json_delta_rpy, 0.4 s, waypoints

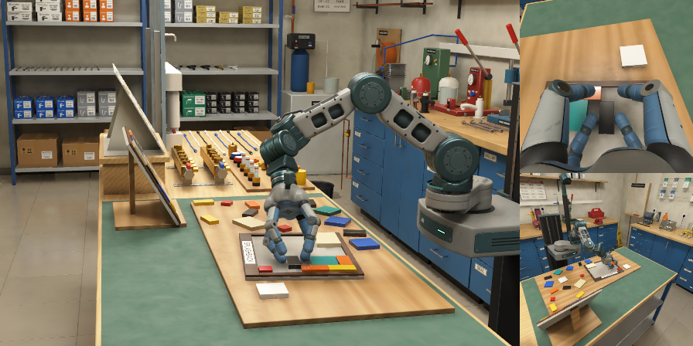R 622 258 56, 3 65 -76, 59 -63 -51, 55, tips 0 -39 158, 39 0 157, 0 35 156, -36 0 156. Base. Camera 1061 1698 563, -24 -95 -22, -97 24 1

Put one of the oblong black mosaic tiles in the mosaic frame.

{"arm": {"position": {"x": -17.3, "y": 3.1, "z": 2.4}, "rotation": {"roll": 0.9, "pitch": 8.6, "yaw": 0.3}, "thumb": {"thumb_x": 0.0, "thumb_y": 2.4, "thumb_z": 0.0}, "index": {"index_x": -1.5, "index_y": 0.0, "index_z": 0.5}, "middle": {"middle_x": 0.0, "middle_y": 2.4, "middle_z": 1.5}, "ring": {"ring_x": -0.6, "ring_y": 0.0, "ring_z": 1.2}}}
